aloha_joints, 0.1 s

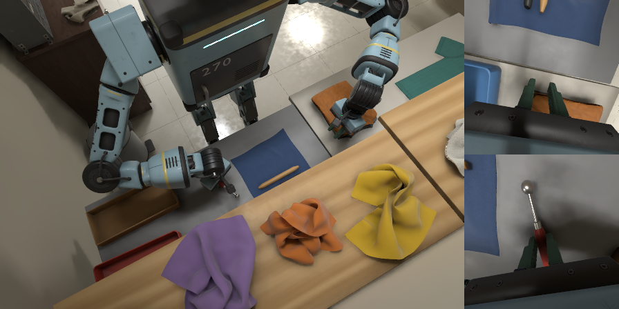R joints 54 46 -82 120 47 -83 50, 293 -188 26, 0 -1 -100, 42 -91 1, 18. L joints 50 61 -60 118 68 -76 -40, 353 261 100, 0 -20 -98, -100 1 0, 25. Torso joints 498. Base. Camera 610 -234 1045, -35 13 -93, 47 88 -6
[0.869, 1.056, -1.050, 2.063, 1.194, -1.335, -0.695, 0.22, 0.936, 0.805, -1.439, 2.095, 0.816, -1.447, 0.872, 0.16, 0.498, 0.000, 0.000, 0.000]

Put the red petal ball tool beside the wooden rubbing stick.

[0.869, 1.056, -1.051, 2.063, 1.194, -1.335, -0.694, 0.22, 0.979, 0.766, -1.427, 2.126, 0.855, -1.512, 0.850, 0.13, 0.498, 0.000, 0.000, 0.000]
